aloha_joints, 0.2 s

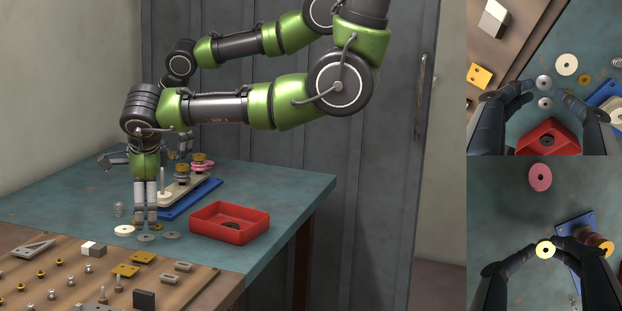R joints -9 30 45 -17 -49 -147, 648 -146 58, -16 5 -99, -95 28 17, 19, tips 0 -19 144, 12 17 145, -12 18 145. L joints 6 6 77 39 -68 105, 527 203 46, 0 0 -100, 52 -86 0, 32, tips 0 25 146, 12 -24 146, -12 -24 146. Torso joints 829. Base. Camera -99 1277 560, 37 -88 -30, -92 -39 2
[0.103, 0.099, 1.344, 0.676, -1.188, 1.832, 0.26, 0.000, 0.025, 0.146, 0.012, -0.024, 0.146, -0.012, -0.024, 0.146, -0.154, 0.524, 0.789, -0.289, -0.847, -2.563, 0.15, 0.000, -0.019, 0.144, 0.012, 0.017, 0.145, -0.012, 0.018, 0.145, 0.829, 0.000, 0.000, 0.000]

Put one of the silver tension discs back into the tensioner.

[0.104, 0.113, 1.273, 0.691, -1.145, 1.793, 0.26, 0.000, 0.026, 0.146, 0.012, -0.024, 0.147, -0.012, -0.024, 0.147, -0.154, 0.524, 0.790, -0.288, -0.848, -2.563, 0.03, 0.000, 0.008, 0.131, 0.012, -0.004, 0.135, -0.012, -0.006, 0.133, 0.829, 0.000, 0.000, 0.000]
